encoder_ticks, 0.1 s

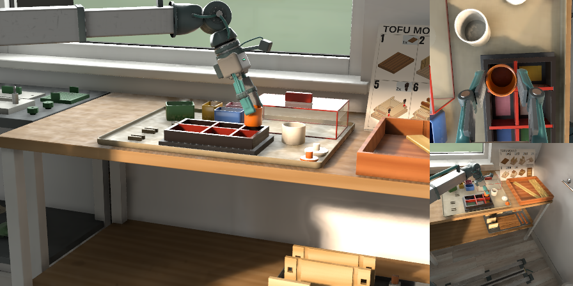R joints 53 91 171 185 -16 -71 -141, 536 -752 99, 0 -43 -90, -100 0 0, 42. Torso joints 640. Base. Camera -1052 -1285 467, 90 36 -27, 37 -93 0
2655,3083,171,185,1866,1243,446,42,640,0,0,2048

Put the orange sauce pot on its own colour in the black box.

2655,3082,170,184,1868,1245,442,34,641,0,0,2048
